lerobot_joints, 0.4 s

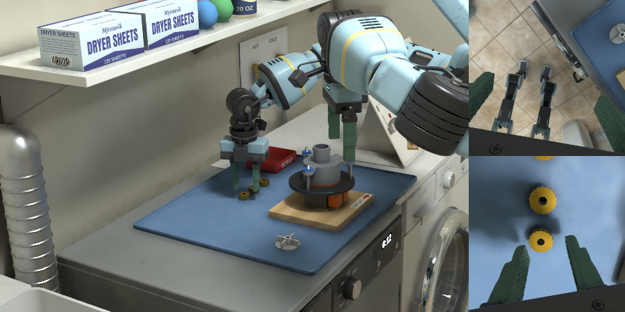R joints -43 130 41 71 -65 66 -58, 567 -475 46, 0 0 -100, -92 38 0, 40. L joints 141 9 -84 87 -65 100 -99, 432 -21 306, 0 0 -100, 0 -100 0, 110. Torso joints 419. Base. Camera 735 1301 794, -8 -93 -35, -99 10 -5
{"right_j1.pos": -42.6, "right_j2.pos": 129.6, "right_j3.pos": 41.2, "right_j4.pos": 71.3, "right_j5.pos": -64.9, "right_j6.pos": 66.0, "right_j7.pos": -58.1, "right_grip.pos": 37, "left_j1.pos": 140.7, "left_j2.pos": 8.6, "left_j3.pos": -84.4, "left_j4.pos": 86.6, "left_j5.pos": -65.1, "left_j6.pos": 100.2, "left_j7.pos": -98.5, "left_grip.pos": 100, "t1.pos": 419.0, "forward.pos": 0.0, "left.pos": 0.0, "turn_left.pos": 0.0}

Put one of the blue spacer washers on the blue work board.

{"right_j1.pos": -29.3, "right_j2.pos": 123.9, "right_j3.pos": 42.4, "right_j4.pos": 89.8, "right_j5.pos": -70.5, "right_j6.pos": 73.5, "right_j7.pos": -67.1, "right_grip.pos": 31, "left_j1.pos": 140.9, "left_j2.pos": 8.6, "left_j3.pos": -84.4, "left_j4.pos": 86.5, "left_j5.pos": -65.1, "left_j6.pos": 100.2, "left_j7.pos": -98.6, "left_grip.pos": 100, "t1.pos": 418.3, "forward.pos": 0.0, "left.pos": 0.1, "turn_left.pos": 0.0}
